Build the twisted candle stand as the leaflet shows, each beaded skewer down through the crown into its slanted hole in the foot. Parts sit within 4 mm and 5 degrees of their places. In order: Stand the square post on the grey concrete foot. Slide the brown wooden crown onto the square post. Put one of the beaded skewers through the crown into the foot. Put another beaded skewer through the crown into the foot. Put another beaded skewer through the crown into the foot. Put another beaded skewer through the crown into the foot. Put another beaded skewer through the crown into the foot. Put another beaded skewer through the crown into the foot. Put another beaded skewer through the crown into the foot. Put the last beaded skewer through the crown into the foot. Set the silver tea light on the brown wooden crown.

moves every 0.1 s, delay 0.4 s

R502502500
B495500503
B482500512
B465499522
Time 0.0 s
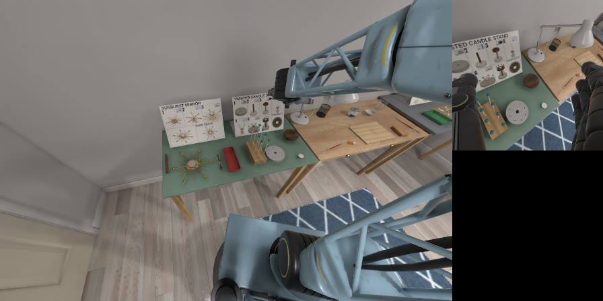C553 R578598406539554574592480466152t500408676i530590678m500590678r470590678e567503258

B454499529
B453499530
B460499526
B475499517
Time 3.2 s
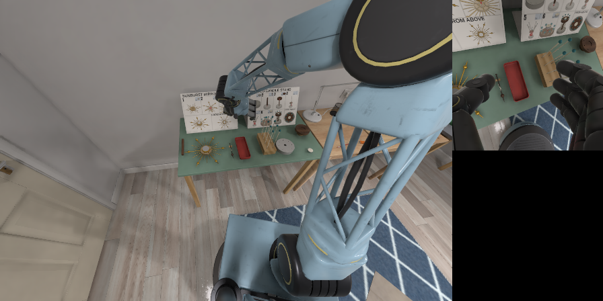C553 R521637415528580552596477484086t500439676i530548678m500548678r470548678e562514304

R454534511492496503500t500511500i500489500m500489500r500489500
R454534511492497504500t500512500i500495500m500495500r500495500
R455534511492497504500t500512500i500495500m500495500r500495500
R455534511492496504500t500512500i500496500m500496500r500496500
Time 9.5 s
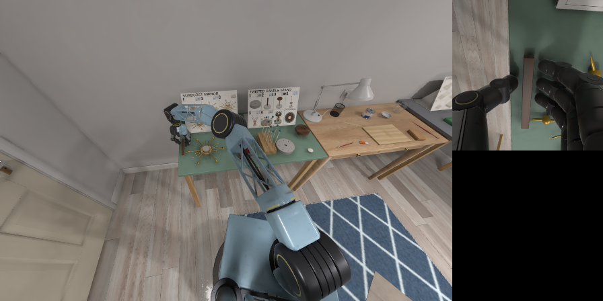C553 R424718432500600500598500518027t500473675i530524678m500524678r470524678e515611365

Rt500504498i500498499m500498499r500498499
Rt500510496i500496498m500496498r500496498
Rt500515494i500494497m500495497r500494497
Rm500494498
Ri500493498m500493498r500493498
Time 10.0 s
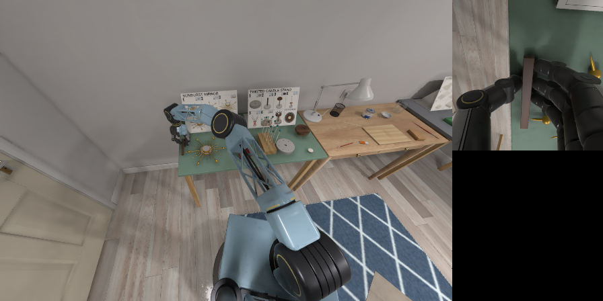C553 R424718432500600500598500518014t500479676i530517678m500516678r470516678e515611365

Rr500492497
R502501500
hold
hold
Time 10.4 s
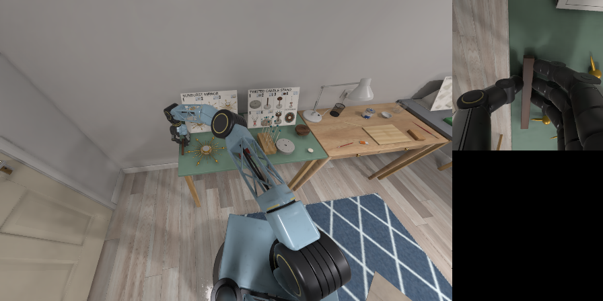C553 R424718432500600500598500518011t500482675i530516678m500516677r470516678e515611365

R501498500
R501493500
R501485500501500500500
R502477501502501500500
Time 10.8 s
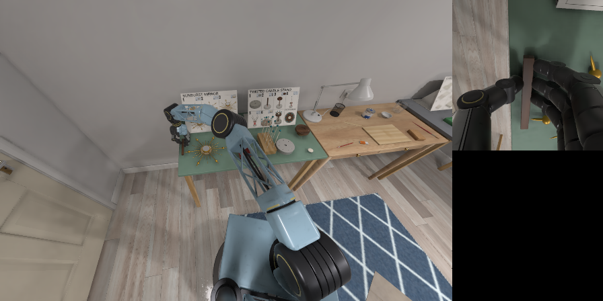C553 R424718432500600500598500518011t500482675i530516678m500516678r470516678e515610365

R506468500505501501500
R512463499508502501500
R520457499511503501500e514450491
R525454499514503501500e523452493
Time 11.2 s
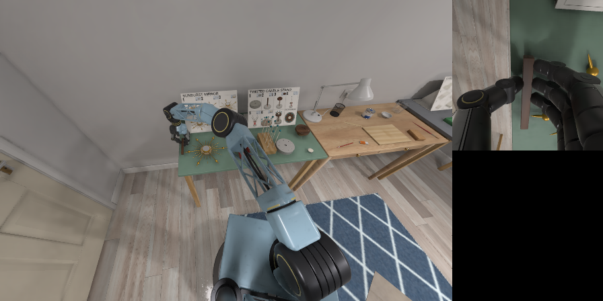C553 R424716431500600501598500518011t500482675i530516678m500516678r470516678e516608365

R533452499516504501500e535455494
R539451497518504501500e540459494
R542453497518504501500e533455487
R543457497516503501500
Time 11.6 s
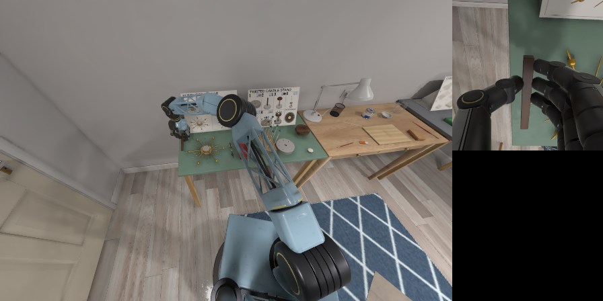C553 R429698431499599514599499515011t500482675i530516678m500516678r470516678e529585364

R545461498515503500500
R549464498516504500500
R554465498516504500500
R558466497516503500500
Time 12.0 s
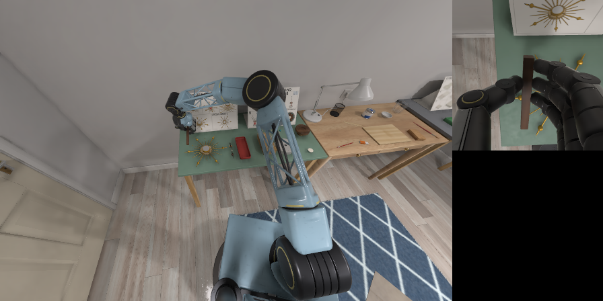C553 R444678431498592539600498509011t500482675i530516678m500516678r470516678e549565360

R561467498516503499500
R563469498516503499500
R564472498515503499500
R565475498515503500500e511474466
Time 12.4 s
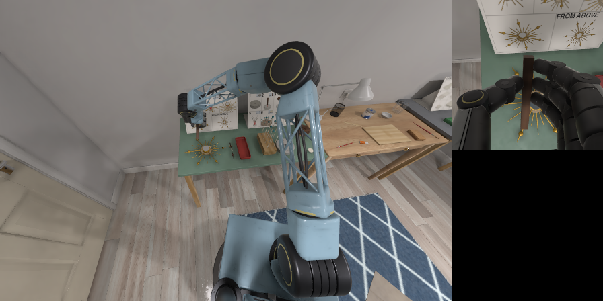C553 R464663430499581558600498504011t500482675i530516678m500516678r470516678e559543345

R566477499515503500500e512478470
R567479500514502499500e513481472
R567480500514501499500
R569483500513501499500
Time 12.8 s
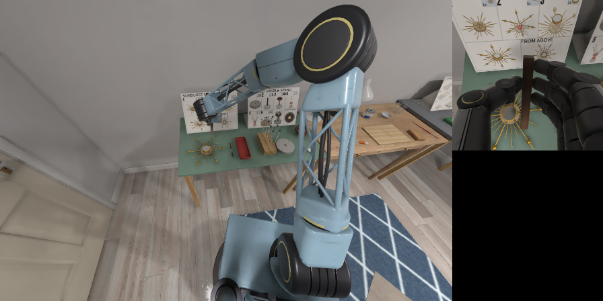C553 R486651430501568573600497501011t500482675i530516678m500516678r470516678e566531332

R569485500513501500500
R570487501512501500500
R570489501512500500500
R571491501511499500500
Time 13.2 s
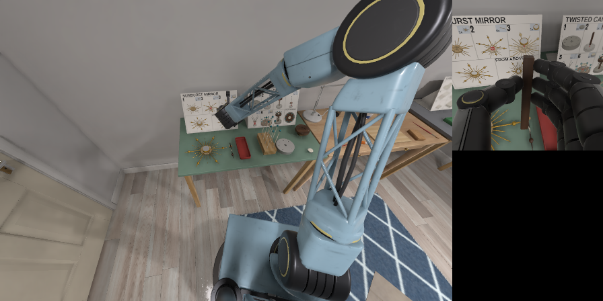C553 R512641430503552585600497498011t500482675i530516678m500516678r470516678e576522320

R571493500511499500500e523497486
R572494500511499500500
R571497499510499500500
R572499499509498500500
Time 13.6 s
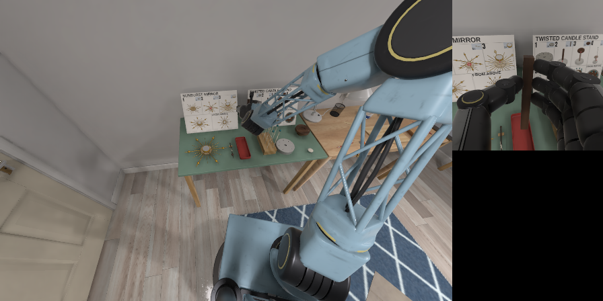C553 R543634430503535593600498497011t500482675i530516678m500516678r470516678e591519310

R571503498509498500500
R570506497508497500500
R566514495508497500500
R561522493507497500500
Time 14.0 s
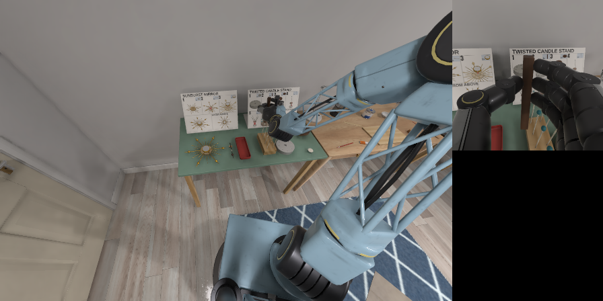C553 R568631429502524597600499498011t500482675i530516678m500516678r470516678e602520307

R551532493507497500500
R539540493506497500500t500512496i500492497
R525545492505497500500
R511547492504497499500
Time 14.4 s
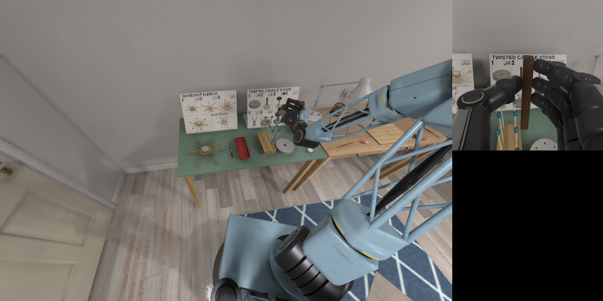C553 R596635427498512599600499502011t500482675i530516678m500516678r470516678e622530304

R509550495504498500500
R508553499503498501500
R505551499502497501500
R501545499
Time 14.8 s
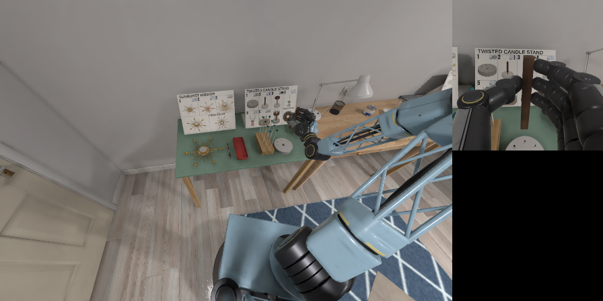C553 R607651423493505600600499507011t500482675i530516678m500516678r470516678e635547308

R498536498501498500500
R499529500
R501522500
R500513500500500500500
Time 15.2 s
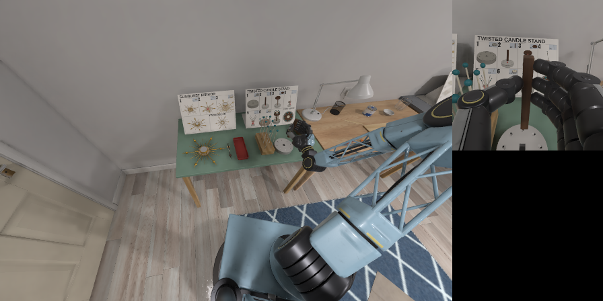C553 R609671421490501599599500510011t500482675i530516678m500516678r470516678e646567317

R500507500
R500504500
hold
hold
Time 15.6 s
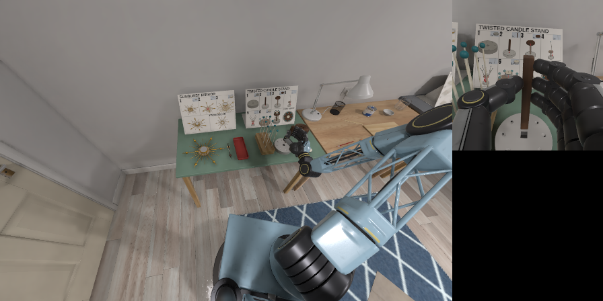C553 R608681421489500599599500511011t500482675i530516678m500516678r470516678e649575320

hold
hold
hold
R500501500
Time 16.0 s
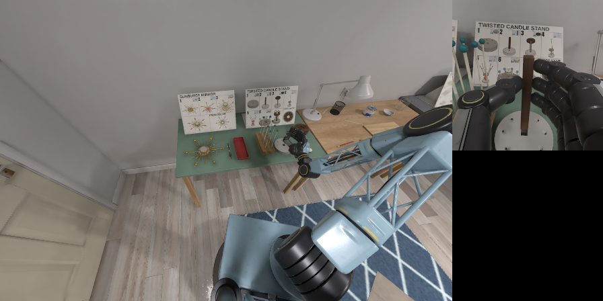C553 R608682421489500599599500511011t500482675i530516678m500516678r470516678e650577321

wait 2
R500503501
R500506502501501500500
R500510503
R501513504501502500500
R501513504
R500513504
R501509502500501500500
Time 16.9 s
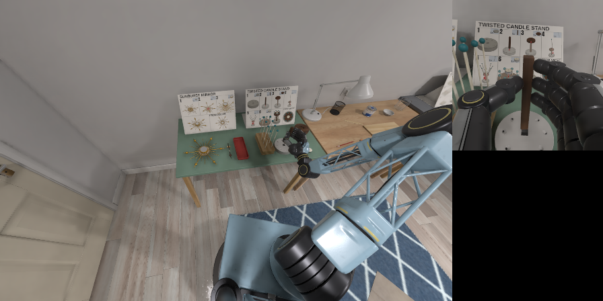C553 R608683421489500599599499511011t500482675i530516678m500516678r470516678e650578321

R500507500
hold
hold
hold
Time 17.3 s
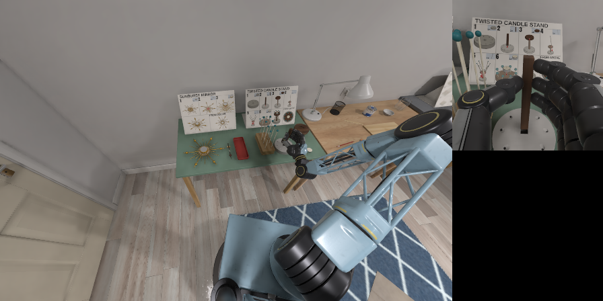C553 R608688423491499600600499509011t500482675i530516678m500516678r470516678e651584324

R501502501
R502503501
R502504500
R501504500
R500504500
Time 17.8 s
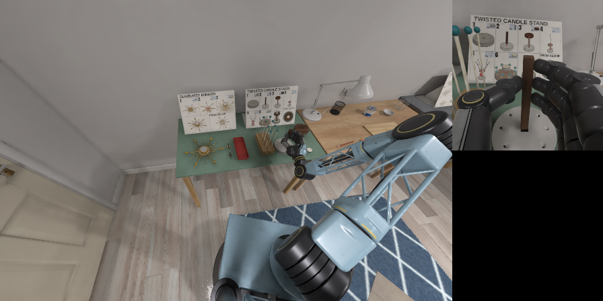C553 R608689423492499600600499508011t500482675i530516678m500516678r470516678e651585325

R500504501
R501504500
R501504500
R500505500
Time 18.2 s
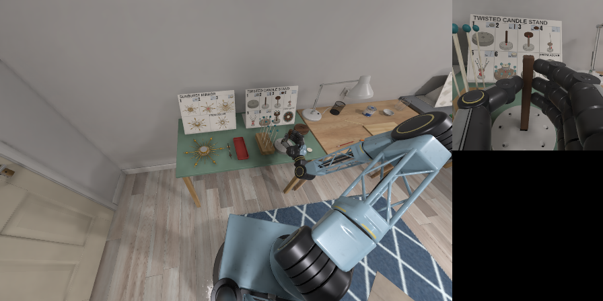C553 R609690423492499600600499508011t500482675i530516678m500516678r470516678e652586325

R500506500
R501501500
hold
hold
